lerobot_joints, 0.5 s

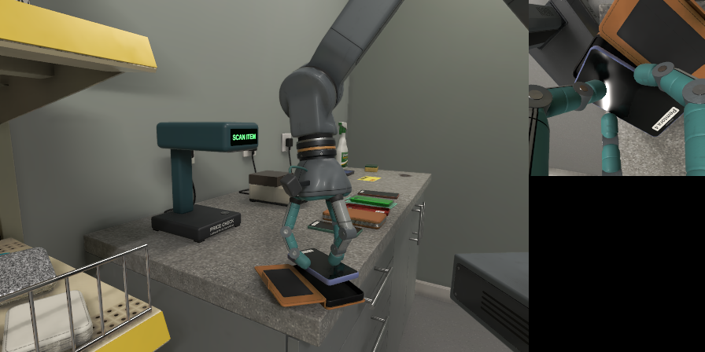R joints -71 32 113 -2 51 25, 164 408 51, -18 -8 -98, 90 38 -19, 41, tips 0 -20 142, 32 8 146, -31 9 146. Torso joints 522. Camera -279 528 248, 99 -6 -16, -6 -100 0
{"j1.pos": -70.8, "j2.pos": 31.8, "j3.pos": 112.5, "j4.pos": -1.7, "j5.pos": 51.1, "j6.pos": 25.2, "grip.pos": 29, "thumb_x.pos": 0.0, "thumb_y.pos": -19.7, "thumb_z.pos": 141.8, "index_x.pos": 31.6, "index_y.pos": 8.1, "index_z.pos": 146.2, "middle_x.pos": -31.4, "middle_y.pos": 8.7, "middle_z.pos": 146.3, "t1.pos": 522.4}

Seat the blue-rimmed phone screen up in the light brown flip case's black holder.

{"j1.pos": -71.1, "j2.pos": 31.1, "j3.pos": 114.5, "j4.pos": 0.8, "j5.pos": 48.6, "j6.pos": 31.1, "grip.pos": 18, "thumb_x.pos": 0.0, "thumb_y.pos": -19.5, "thumb_z.pos": 141.7, "index_x.pos": 7.6, "index_y.pos": 4.1, "index_z.pos": 137.7, "middle_x.pos": -7.7, "middle_y.pos": 4.4, "middle_z.pos": 137.5, "t1.pos": 522.5}
